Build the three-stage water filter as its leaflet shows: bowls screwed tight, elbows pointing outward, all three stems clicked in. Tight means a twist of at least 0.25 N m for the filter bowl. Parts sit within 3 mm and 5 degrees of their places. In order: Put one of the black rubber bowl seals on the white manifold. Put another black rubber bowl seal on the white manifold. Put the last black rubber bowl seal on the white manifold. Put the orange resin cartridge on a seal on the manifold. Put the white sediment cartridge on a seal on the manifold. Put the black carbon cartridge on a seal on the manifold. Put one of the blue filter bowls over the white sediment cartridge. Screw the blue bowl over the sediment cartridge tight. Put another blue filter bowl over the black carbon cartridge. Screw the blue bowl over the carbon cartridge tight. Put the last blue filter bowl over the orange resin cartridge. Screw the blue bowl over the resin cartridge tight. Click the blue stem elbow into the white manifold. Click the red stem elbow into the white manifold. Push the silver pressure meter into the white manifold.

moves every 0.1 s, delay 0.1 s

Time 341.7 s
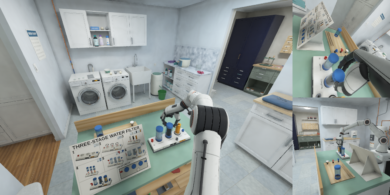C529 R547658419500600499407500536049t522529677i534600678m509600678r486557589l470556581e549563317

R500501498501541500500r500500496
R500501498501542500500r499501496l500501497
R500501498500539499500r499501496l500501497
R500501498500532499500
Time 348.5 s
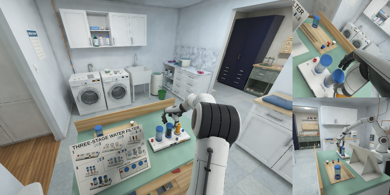C529 R547657419502600501427501568062t521525677i533608678m509608678r486557594l470555585e546555308

R500503499499471502500t500505500i500494500m500495500
R500504499t500499500i500494500m500495500
R500503498i500498500m500495500
Rm500495500
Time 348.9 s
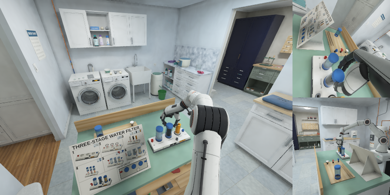C529 R547658419500600501405500532052t522528677i534601679m509601678r486557594l470555585e550564318

Rt500505499i500497499m500499499
Rt501511499i500494499m500497499r500500497l500501498
R501500498500501500500t501517497i499491498m500495498r500500496l501500496
R500499499500516500500t501518497i499490498m500493498r500500496l501501496
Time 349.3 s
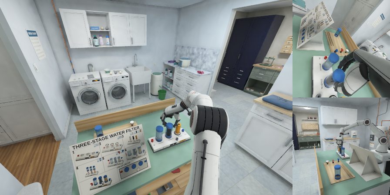C529 R547659419500600500406500533050t521529677i534600678m509600678r486557591l470556583e550565319

R500500499499534500500i499489498m500492498r500500496l501501496
R500499498500542500500r500500496l501501496
R500499498501541499500t502517497r500500496
R500499498501538499500i498490498m499492498r500501496l500501497
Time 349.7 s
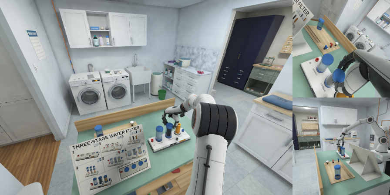C529 R547659419499600499432500573049t520529677i535599678m509599678r486557587l471557578e547557310

R500499498501532499500t503517497r499501496l500501497
R499499498501525499500
R499500498500522499500r499501497l500501497
R499500498500521499500
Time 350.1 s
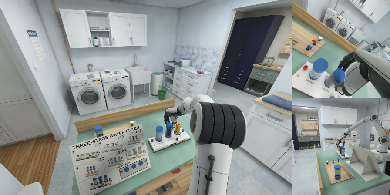C529 R547659419499600500474500597049t521529677i534599678m509599678r486558582l470558574e540549299

R499500498500521499500
R499500498500519499500r500502498l500501499
R499500498499517499500
R499500498499516499500
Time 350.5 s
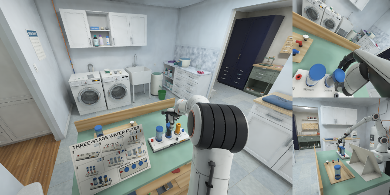C529 R547659419499600500500500600049t521529677i534599678m509599678r486559580l469559573e538548296

R499500498500516499500t503517497r500502499
R499500498500516499500
R499500498499516500500
R498501498499518500500
